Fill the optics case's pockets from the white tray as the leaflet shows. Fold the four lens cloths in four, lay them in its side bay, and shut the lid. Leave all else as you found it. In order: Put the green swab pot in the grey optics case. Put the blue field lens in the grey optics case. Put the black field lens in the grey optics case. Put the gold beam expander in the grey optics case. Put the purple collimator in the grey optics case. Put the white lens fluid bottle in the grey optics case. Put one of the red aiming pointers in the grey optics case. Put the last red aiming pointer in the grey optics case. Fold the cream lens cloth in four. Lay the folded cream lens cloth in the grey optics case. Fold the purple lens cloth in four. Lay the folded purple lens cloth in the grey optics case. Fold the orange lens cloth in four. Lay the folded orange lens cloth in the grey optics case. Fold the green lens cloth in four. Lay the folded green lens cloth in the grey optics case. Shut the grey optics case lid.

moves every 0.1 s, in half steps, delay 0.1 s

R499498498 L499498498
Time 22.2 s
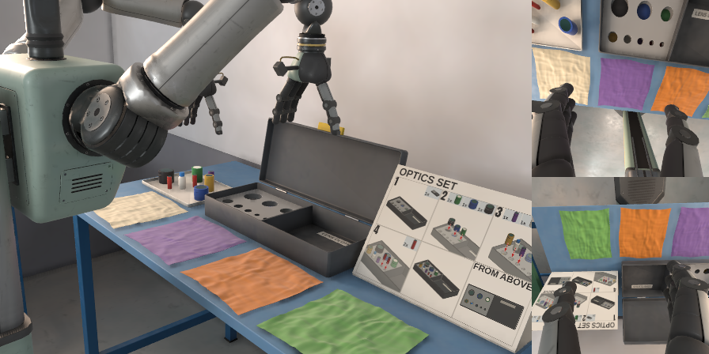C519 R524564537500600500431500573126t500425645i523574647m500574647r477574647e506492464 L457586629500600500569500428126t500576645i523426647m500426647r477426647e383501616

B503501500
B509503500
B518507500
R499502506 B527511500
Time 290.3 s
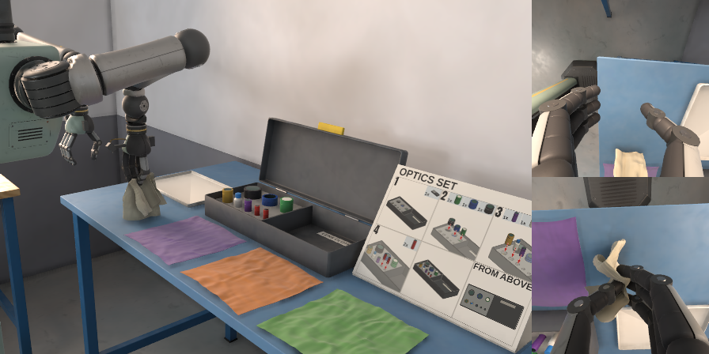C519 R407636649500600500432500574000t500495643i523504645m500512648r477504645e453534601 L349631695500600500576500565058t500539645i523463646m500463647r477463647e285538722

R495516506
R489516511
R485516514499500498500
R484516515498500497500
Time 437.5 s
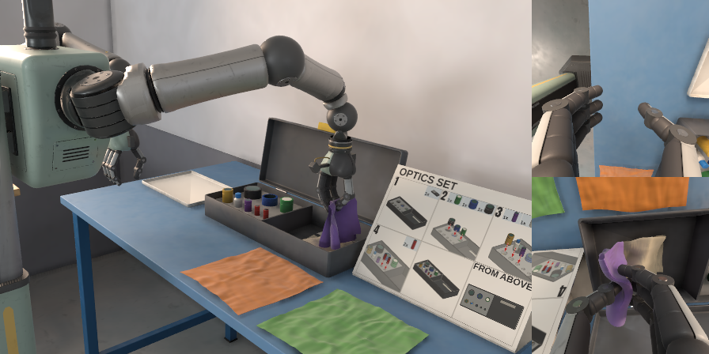C519 R549629584500600500435500576000t500495642i523506645m500513647r477507645e507532527 L398631644500600500576500565052t500536645i523466647m500466647r477466647e340534680

R487520510e503524513
R484520512e505532509
R486520511e501522512
R485518514e499518518
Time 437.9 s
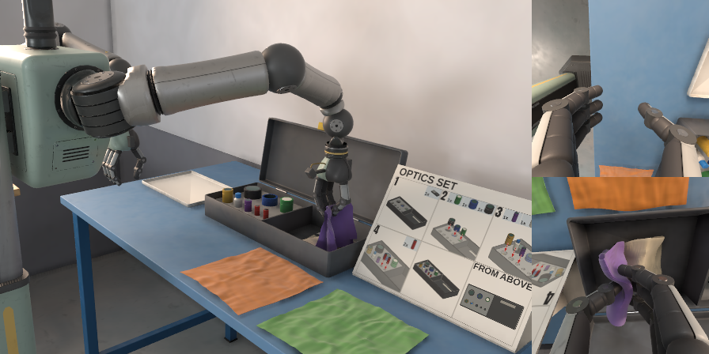C519 R547634587500600500435500576000t500495642i523506645m500513647r477507645e508537529 L398631644500600500576500565052t500536645i523466647m500466647r477466647e340534680

R484518515e497514520
R482518516
R482516516499500498500
R482516516498500497500
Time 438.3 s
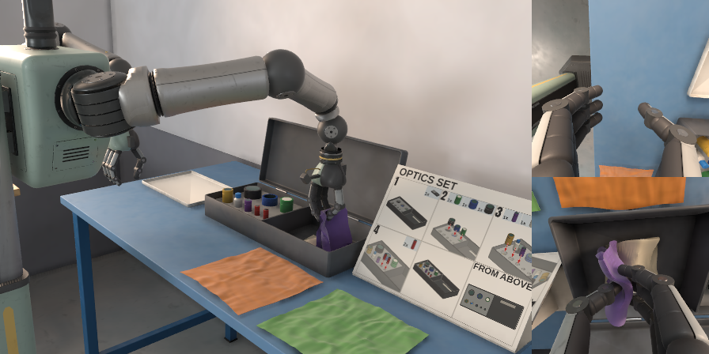C519 R544638591500600499435501576000t500495642i523506645m500513647r477507645e507540532 L398631644500600500576500565052t500536645i523466647m500466647r477466647e340534680

R482516516496500495500
R481516517495500496500
R482516516495500496500
R482516516495500494500
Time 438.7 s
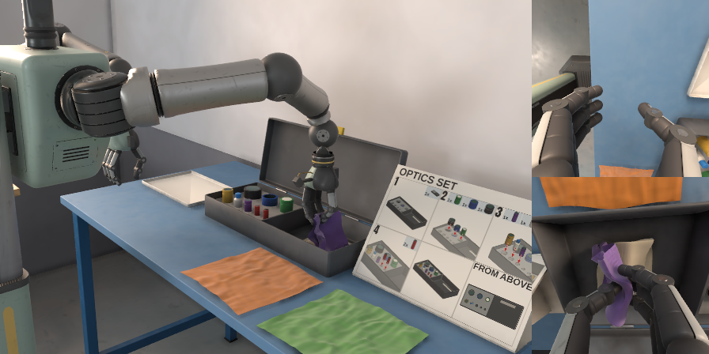C519 R540642595503600496435505576000t500495642i523506645m500513647r477507645e506542538 L398631644500600500576500565052t500536645i523466647m500466647r477466647e340534680

R482516516495500494500
R482518516494500495500
R484518515494500495500
R482518516492500493500
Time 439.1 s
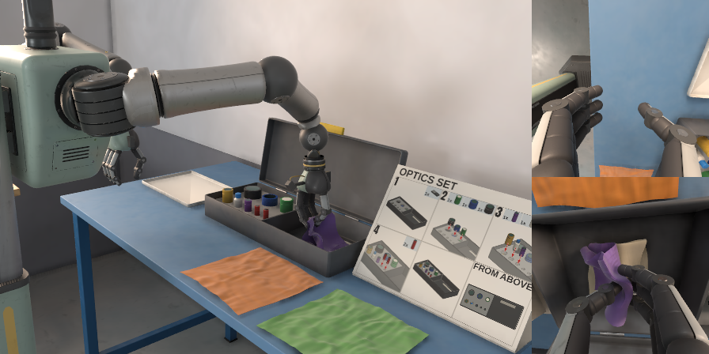C519 R537647599507599491435511575000t500495642i523506645m500513647r477507645e504544544 L398631644500600500576500565052t500536645i523466647m500466647r477466647e340534680

R482518516492500493500
R482518516494500492500
R483518513493500491500
R483520513491500492500
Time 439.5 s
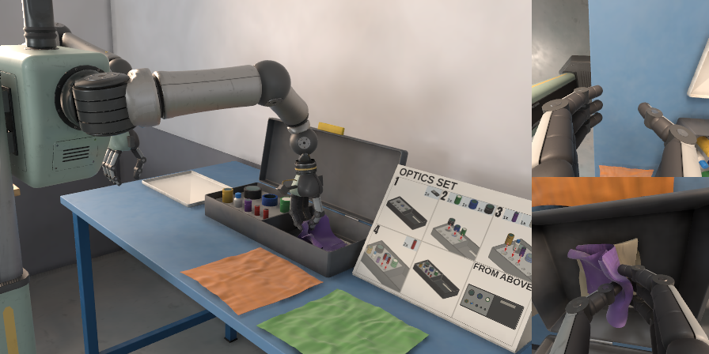C519 R534651603512598486436519575000t500495642i523506645m500513647r477507645e500547552 L398631644500600500576500565052t500536645i523466647m500466647r477466647e340534680

R484518515492500493500
R489514511
R489510506498500497500
hold
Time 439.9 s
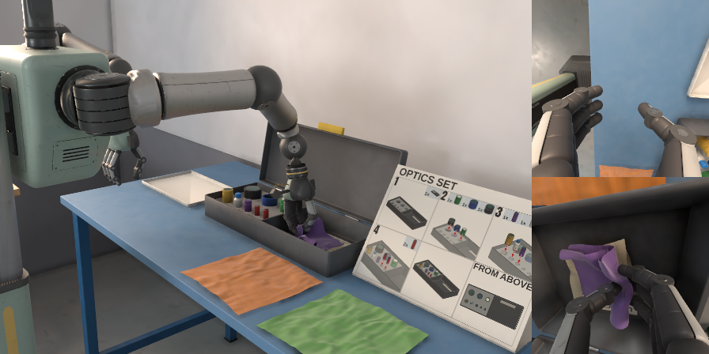C519 R531655606516597481437525574000t500495642i523506645m500513647r477507645e496551558 L397631644500600500576500565052t500536645i523466647m500466647r477466647e340534680

hold
hold
hold
hold
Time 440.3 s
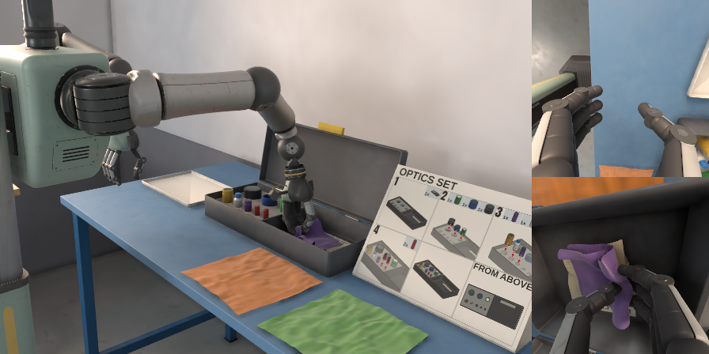C519 R531655606517597481437526574000t500495642i523506645m500513647r477507645e496551559 L397631644500600500576500565052t500536645i523466647m500466647r477466647e340534680

hold
R500498497
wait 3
Rt500505498
R499496498t500499500i500502500m500495498r500501500
R497496500501500502500t500492502i500507501m500500499r500507501
R496496501502500503500i500506502m500499500r500505502
R494496502504500505500t500489502i500507501m500504500r500507501
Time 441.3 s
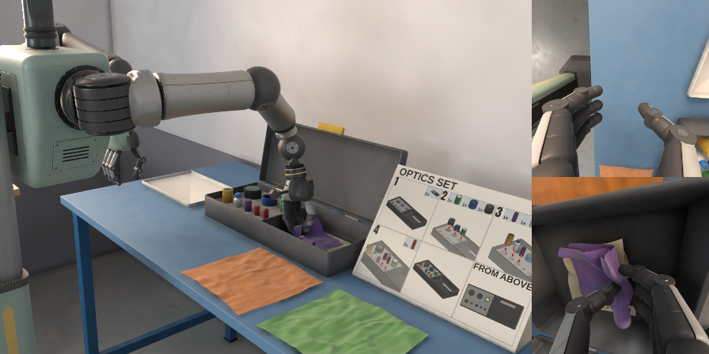C519 R531655606516597481437525574002t500491643i523509645m500512646r477510645e496551558 L397631644500600500576500565052t500536645i523466647m500466647r477466647e340534680

R492496503506500505500t500494502i500503501m500502501r500503501
R491498505509500508500t500494501i500505500m500505500r500505500
R492500506510500510500t500498500i500502500m500502500r500502500
R489500509512500509500t500495500i500505500m500505500r500505500
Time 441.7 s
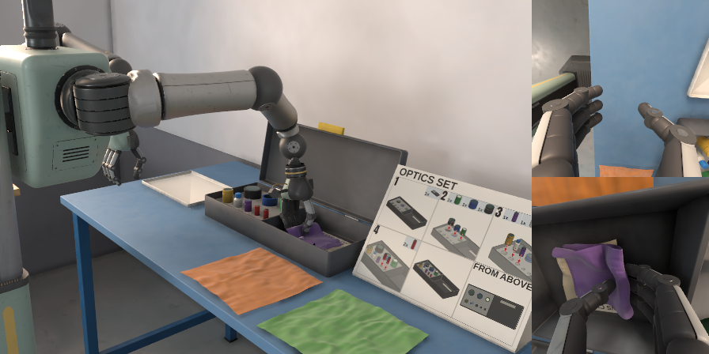C519 R529655608511598486436518575014t500483645i523515646m500515647r477515646e498550555 L397631644500600500576500565052t500536645i523466647m500466647r477466647e340534680

R484498512512500509500t500498500i500502500m500501500r500501500
R485496514512500509500t500496500i500505500m500504500r500504500
R487492513509500508500t500498500i500502500m500501500r500501500
R489486506509500508500t500495500i500505500m500505500r500505500
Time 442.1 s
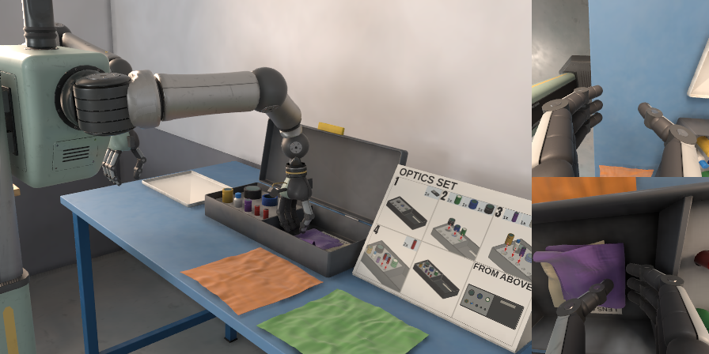C519 R526654611505600494435508576020t500480645i523518646m500518647r477518646e500550552 L398631644500600500576500565052t500536645i523466647m500466647r477466647e340534680

R492478506509500508500t500498500i500502500m500502500r500503500
R496470501506500505500t500496500i500506501m500506500r500506501e504482489
R501464494t500499500i500503501m500504500e504474489
R511458484t500497500i500504500m500504500r500504500
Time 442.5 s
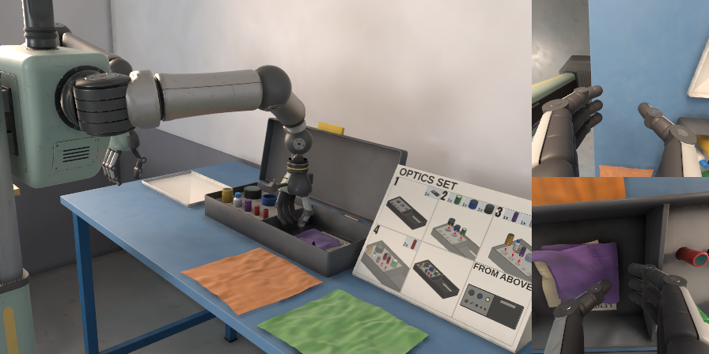C519 R525650613500600500435501576026t500477645i523521646m500521647r477521646e502548549 L398631644500600500576500565052t500536645i523466647m500466647r477466647e339534680

R517454477t500498500i500501500m500501500r500501500
R524452469t500496500i500503500m500503500r500503500
R526454465t500498500i500501500m500501500r500501500
R529458462t500495500i500504500m500504500r500504500
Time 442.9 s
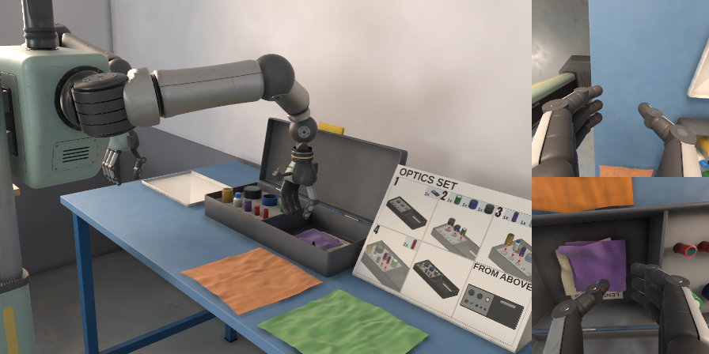C519 R530640607500600500435500576033t500474645i523525647m500525647r477525647e504540542 L397631644500600500576500565052t500536645i523466647m500466647r477466647e339534680

R529466465t500499500i500501500m500501500r500501500
R522476470t500496500i500504500m500504500r500504500
R517482477t500496500i500504500r500504500
R509490485m500503500
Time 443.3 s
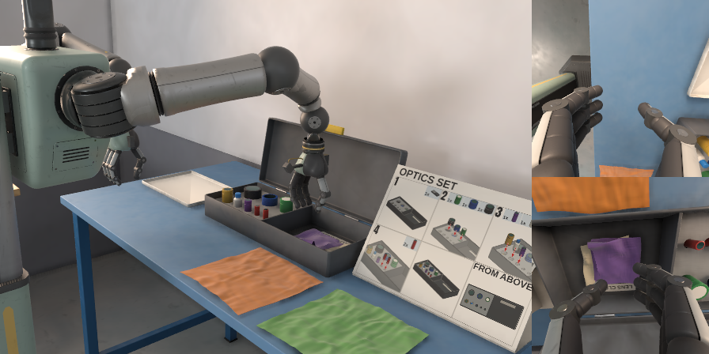C519 R535633601500600500435500576039t500471645i523528647m500528647r477528647e506537536 L398631644500600500576500565052t500536645i523466647m500466647r477466647e339534680

hold
hold
hold
hold
hold
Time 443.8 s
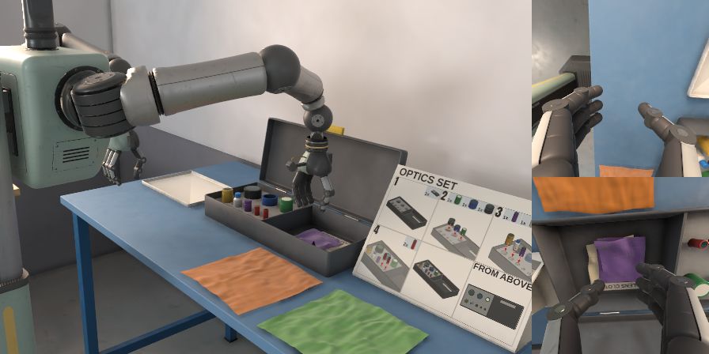C519 R536633600500600500435500576044t500468645i523530647m500530647r477531647e506537536 L398631644500600500576500565052t500536645i523466647m500466647r477466647e339534680

R485496494500490500500t500499500i500501500m500502500r500501500 L506500495t500500499r500501500
R470494490500480500500 L513502490t500499500i500501500m500501500
R457492487501474502500 L522502486
R449492486501468502500t500499500i500501500 L528502484t500498500i500502500m500502500r500502500
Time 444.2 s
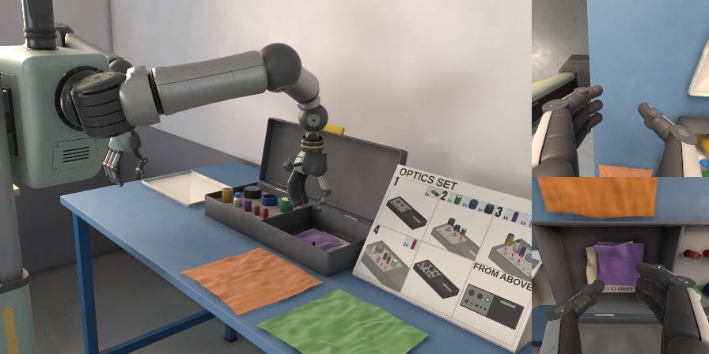C519 R531632598500600500426500567046t500467645i523531647m500532647r477531647e506535533 L400632643500600500576500565051t500535645i523467647m500467647r477467647e344534680

R445492484500464500500e501480482 L529504482500502500500t500497499m500502499
R442492484500462500500 L527506482t500499500
R442492484500464500500 L528504484
R441492485500464500500 L528504484
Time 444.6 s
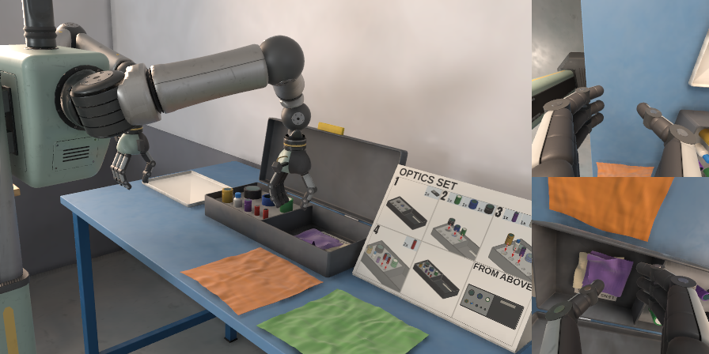C519 R520631596500600500412500547047t500467645i523532647m500532647r477531647e507532529 L406633640500600500576500565047t500533645i523468647m500469646r477468647e351534680

R440494488500464500500 L528504484
R437498490500464503500 L528504484499502498500
R432502497500464503500 L528502484
R427506501500464500500 L528504484
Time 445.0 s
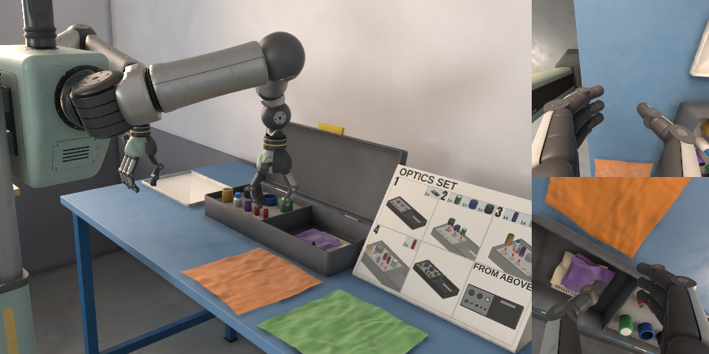C519 R507630594500600500402500521047t500467645i523532647m500532647r477531647e507530526 L413634636500600500577500564047t500534645i523468647m500469646r477468647e359535679

R426508502500464500500e493494523 L528504484
R427508503500464500500e492492526 L528504484
R428508502500464500500 L527504482500502500500
R426510502501464502500 L529504482
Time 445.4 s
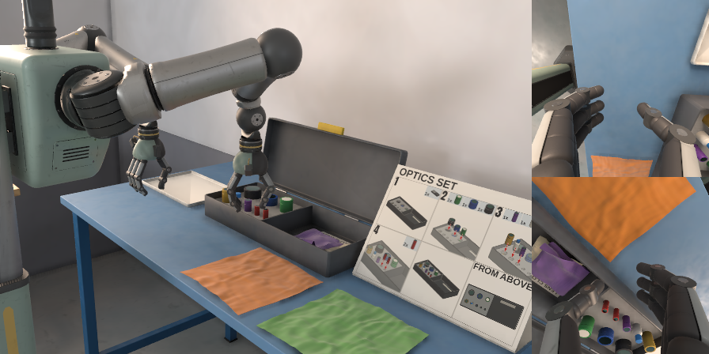C519 R491632595501600500400501493047t500467645i523532647m500532647r477531647e506528529 L419635633500600500577500564047t500534645i523468647m500469646r477468647e367535677

R427510501501464502500 L528504484
R427508501500464500500 L528504484e535498486
R426506502500464500500 L528504484
R427508503498464501500 L528502484
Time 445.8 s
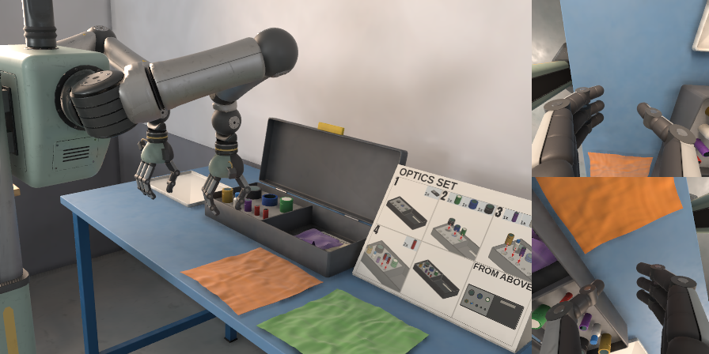C519 R473635596501600500407501463047t500467645i523532647m500532647r477531647e503529538 L427636629500600500577500563047t500534645i523468647m500469646r477468647e377535673

R427508503498464501500 L527504482500502500500
R428508502500464500500e480498546 L528504484
R443506501501472502500e481498537 L523502487
R462504499501482502500 L513500490
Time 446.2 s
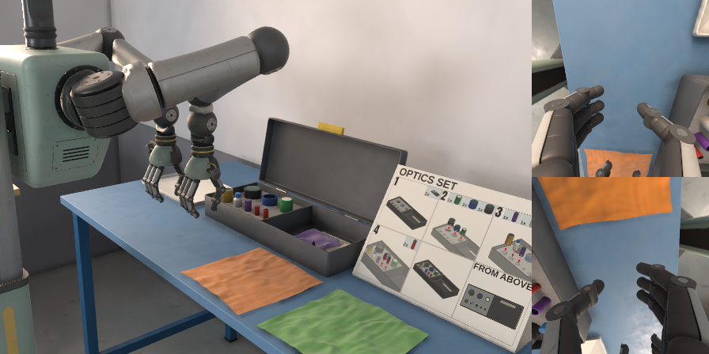C519 R459637596500600500419500441047t500467645i523532647m500532647r477531647e499528547 L433637626499600500578501563047t500534645i523468647m500469646r477468647e383536671

R479500499500490500500 L505500494
hold
L499498498
hold
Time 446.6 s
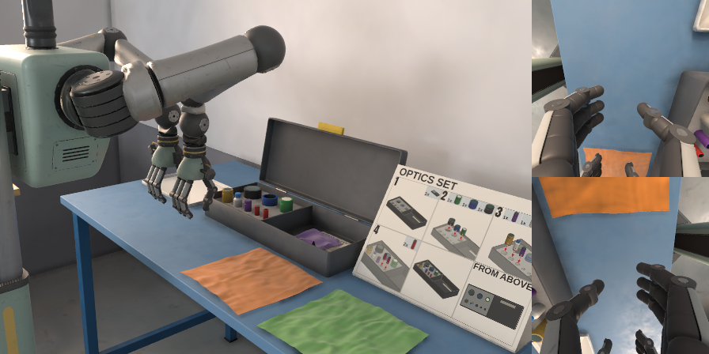C519 R457637597500600500422500437047t500467645i523532647m500532647r477531647e498528549 L434637625500600500578500563047t500534645i523468647m500469646r477468647e384536670

R499500498
B500494500
B499483500
B498471500
B498461500
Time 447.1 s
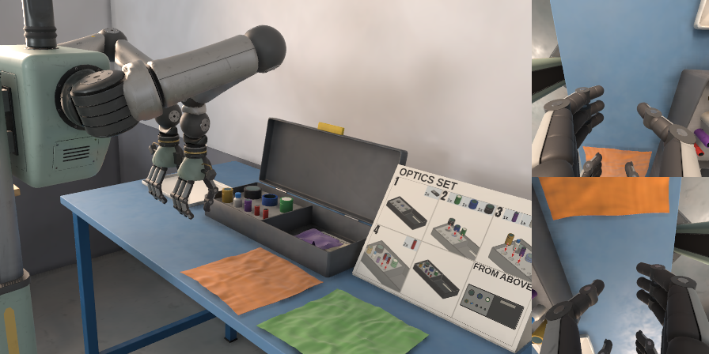C519 R459637594501600499422500437047t500467645i523532647m500532647r477531647e502528544 L436637623500600499578500563047t500534645i523468647m500469646r477468647e388536665

B497451500
B497444500
B497439500
B497437500
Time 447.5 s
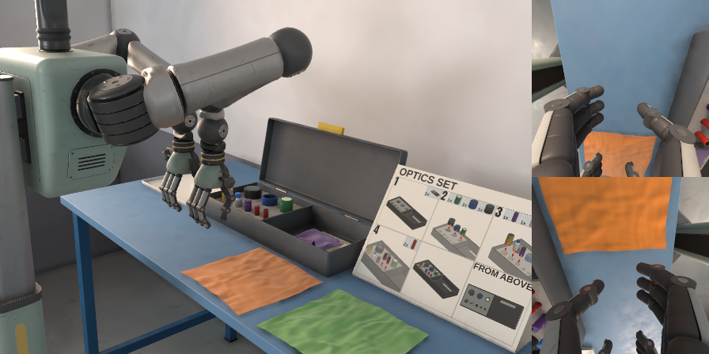C519 R474637576500600500422500438047t500467645i523532647m500532647r477531647e518528526 L451637605500600500578500563047t500534645i523468647m500469646r477468647e404536647

B496437500
B496437500
B497441500
B497447500
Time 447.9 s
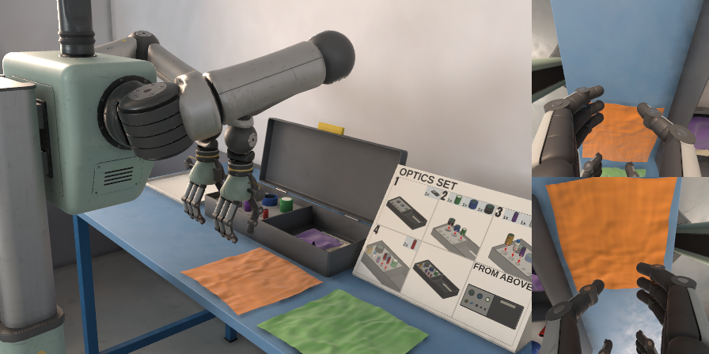C519 R492637555500600500422500437047t500467645i523532647m500532647r477531647e536528505 L469637583500600500578500563047t500534645i523468647m500469646r477468647e422536626

R497498502500500500500 B498454500
B498464500
B499475500
B499486500
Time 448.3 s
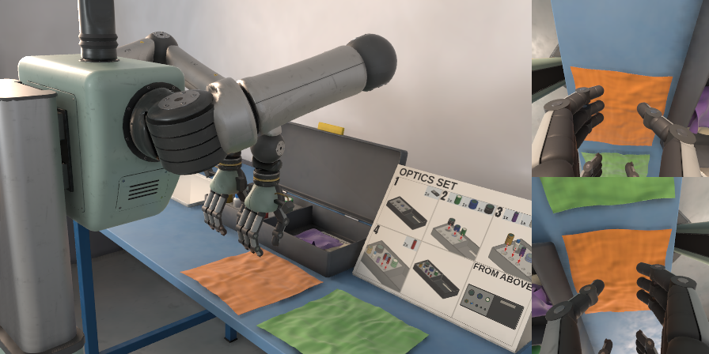C519 R505637540500600500422500438047t500467645i523532647m500532647r477531647e547528492 L482637569499600500578500563047t500534645i523468647m500469646r477468647e432536614

hold
hold
hold
hold
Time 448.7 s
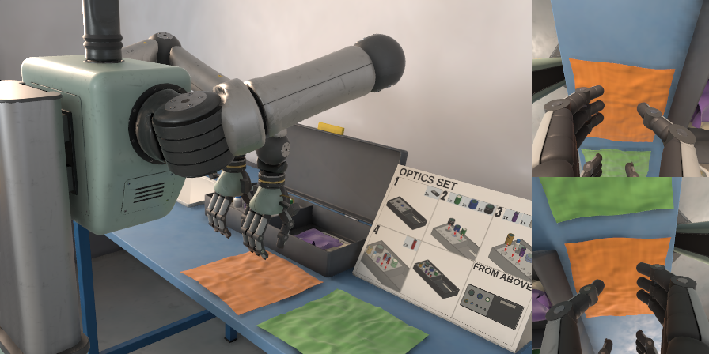C519 R506637539500600500422500437047t500467645i523532647m500532647r477531647e547528492 L483637568500600500578500563047t500534645i523468647m500469646r477468647e433536613

hold
R502510496 L502510496
R499524498 L499524498
R498536501 L498536501
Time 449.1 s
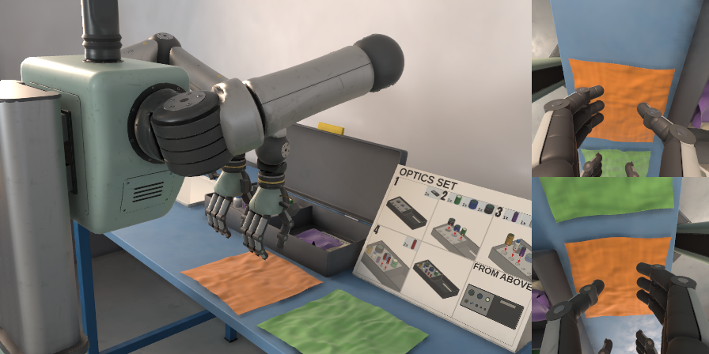C519 R506638539500600500422500438047t500467645i523532647m500532647r477531647e548529492 L483638568500600500578500563047t500534645i523468647m500469646r477468647e433537613

R500544500 L501544502
R503548500 L500548500
R502548499 L502548499
R500546500 L502548499
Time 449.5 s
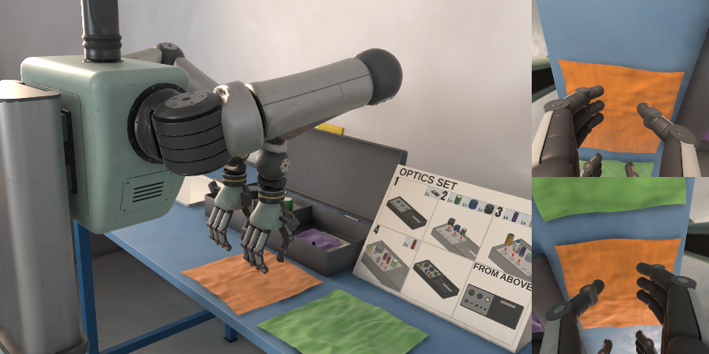C519 R507649539500600500422500438047t500467645i523532647m500532647r477531647e548538495 L484649568500600500578501563047t500534645i523468647m500469646r477468647e436545612

R500544500 L500544500
R500538500 L499538498
R499532498e496518511 L499532498
R499524498 L499526498
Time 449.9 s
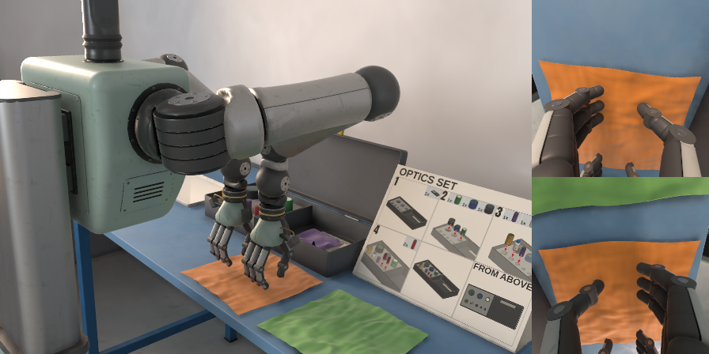C519 R507658540500600500422500438047t500467645i523532647m500532647r477531647e548544497 L484659568500600500578500563047t500534645i523468647m500469646r477468647e438551612

R499518498 L499520498
R499512498 L499512498
R500506500 L499506498
hold
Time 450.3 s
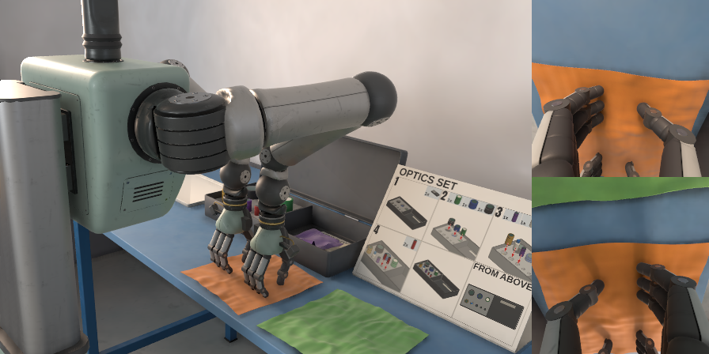C519 R507662540500600500422500437047t500467645i523532647m500532647r477531647e548545498 L484662568500600500578500563047t500534645i523468647m500469646r477468647e438553611

hold
Rt500501500i500498500m500498500r500498500 L500506500t500498500i500502500m500501501r500502500
R503504500t500504499 L501506502t500496500
R504504502t500508498i500496499m500496499r500496499 L501506502t500492498i500504499m500503499r500504499
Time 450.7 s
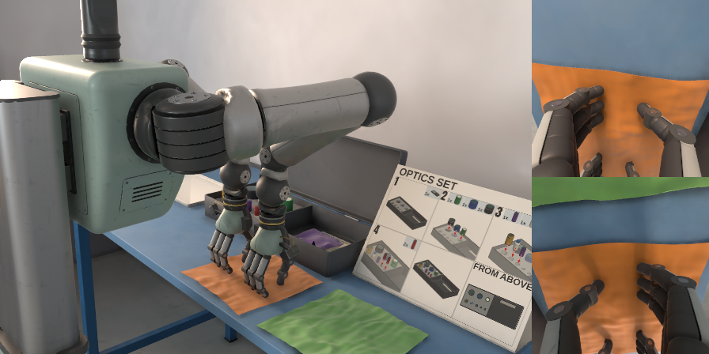C519 R507662540500600500422500437047t500467645i523532647m500532647r477531647e548545498 L484662568500600500578500563047t500533645i523468647m500469646r477468647e438553611

Rt500512497i500493499m500493499r500493499 L501506502t500488497i500507499m500506499r500507499
R503502500t500511498m500493499r500493499 L501506502t500488497i500507499m500507499r500507499
R504502502t500509498i500494499m500494499r500494499 L502504503t500491498i500506499m500506499r500506499
Rt500507499i500495500m500495500r500494500 L502504503t500493499i500506500m500506500r500506500
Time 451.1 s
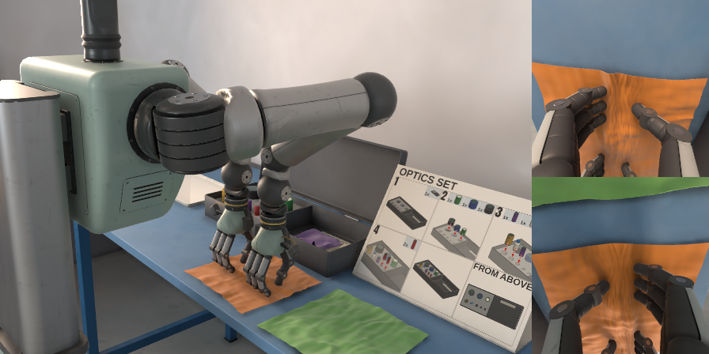C519 R508662540500600500422500437029t500478643i523525646m500525646r477525646e548546498 L485662569499600499578501563030t500522642i523474645m500474645r477475645e438553611

R503500500t500506499i500495500m500495500r500495500 L502504503t500497500i500504500m500503500r500504500
R504500502t500505499i500495500m500495500r500495500 Lt500505503i500497502m500498502r500498502
Rt500505499i500495499m500495499r500496499 L502502503t500504503i500499502m500500502r500500502
R501500502i500496500m500496500r500496500 Lt500503502i500502501m500502501r500502501
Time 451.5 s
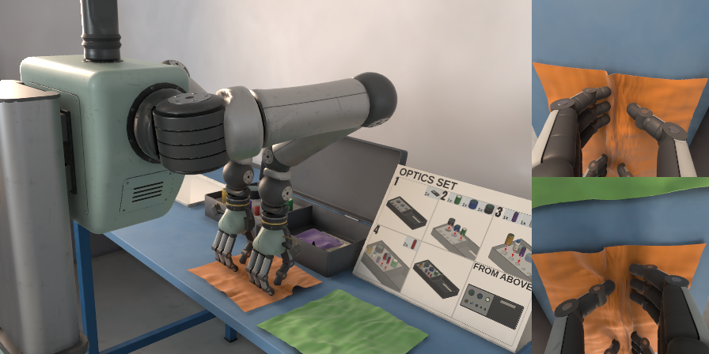C519 R509662541500600500422500437017t500485642i523520645m500520645r477519645e548546498 L486662569500600499578501563025t500520643i523477645m500477646r477478646e438553611

R502500503t500504500i500496500m500496500r500496500 L500504503t500499502i500503501m500504501r500504501
R504500502 L501506504t500498501i500504500m500504500r500504500
R504500502t500503500i500497500m500497500r500497500 L502506503t500497501i500504500m500504500r500505500
Rt500504500i500497500m500497500r500497500 L501506502i500504500m500504500e503500498
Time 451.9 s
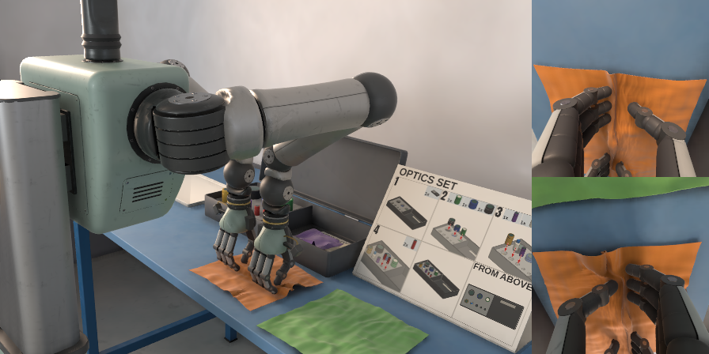C519 R509662541500600500422500437009t500488641i523515645m500516645r477515645e548546498 L487662570500600500578500563020t500518644i523480646m500481646r477481647e438553611

R501500502i500497500m500497500r500497500 L500506503t500498500i500504500m500504500r500504500e503498498
R501500502t500503500i500497500m500497500r500497500 L500506503i500504500m500503500r500503500
R502500503t500503500i500497500m500497500r500497500 L501506502t500498501i500504501m500504501r500504501
R504498502t500503499i500497499m500497499r500497499 L501504502t500498501
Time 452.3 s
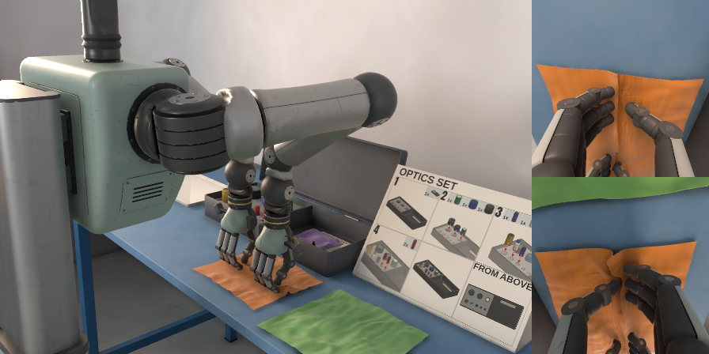C519 R510662542500600500422500438004t500491641i523512645m500513645r477512645e548546498 L487662570500600500578500563013t500516644i523484646m500485646r477485646e439552611

Rt500503499i500497499m500497499r500497499 L501504502t500497501i500504501m500504501r500504501
R501498502i500497500m500497500r500497500 L502504503t500500501i500501500m500501500r500501500
R502498503t500503499 L502504503t500495498i500503499m500503499r500503499
R502498503 Lt500491496i500505498m500506498r500506498
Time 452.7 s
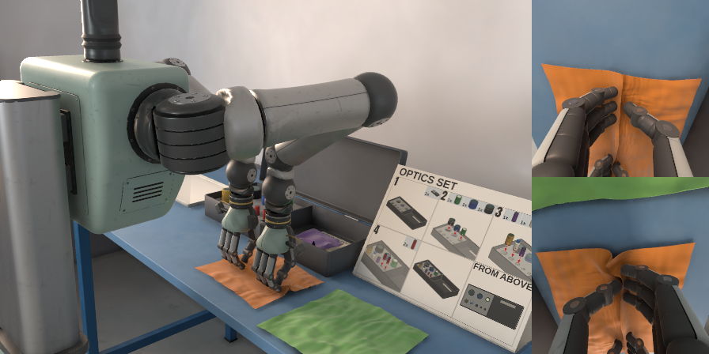C519 R511662542500600500422500437001t500493641i523509645m500511645r477509645e548545497 L488662571500600500578500563007t500513645i523488647m500488647r477489647e439552611

R501498502t500504499i500498500m500496499r500498500 L501502502t500489496i500506498m500507498r500507498
R500498500m500495499
Rt500504499
R500496497i500498500r500498500 Lt500493497i500502500m500506499r500503499
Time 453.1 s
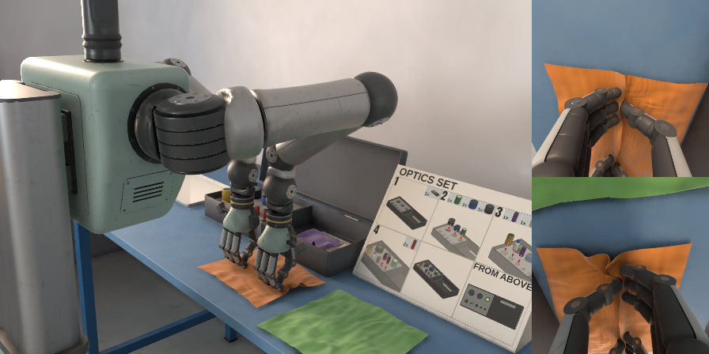C519 R511662543500600500422500437000t500494642i523507645m500511646r477507645e548545497 L488662572500600500578501563000t500508643i523493645m500490646r477494645e439552611

Rt500505498m500494498 L497498500i500502500m500506498
R499496498r500498499 L497496500
R499496498t500505498r500498499 Lt500492497m500507498r500503499
R499494498i500499499 L499494498
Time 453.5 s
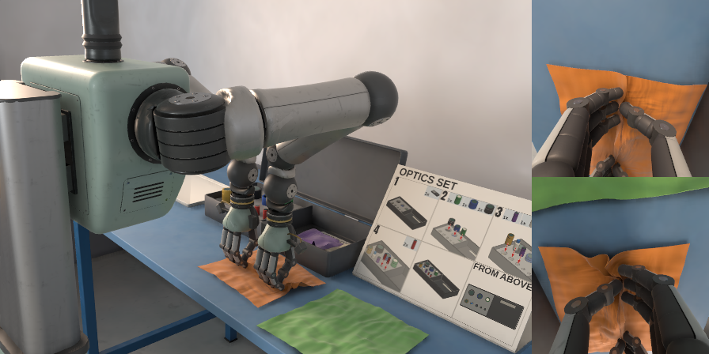C519 R511661543500600500422500437000t500494642i523506645m500511646r477506645e548545497 L488662572500600500578500563000t500508643i523495645m500490646r477495645e439552611

R499494498 L499494498i500501500
Rt500505498
Lm500508497r500503499
Lt500492496
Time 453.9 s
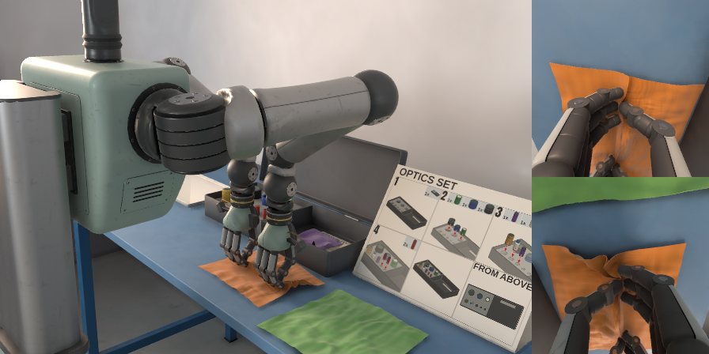C519 R511661543500600500422500438000t500494642i523505644m500511647r477506645e548544497 L488661572500600500578500563000t500507643i523496644m500490647r477496645e439552611

Li500501499
Rm500493498
Li500501500
L497498500
R497500500i500499500 L496498501
hold
Rr500498500
Rt500506498
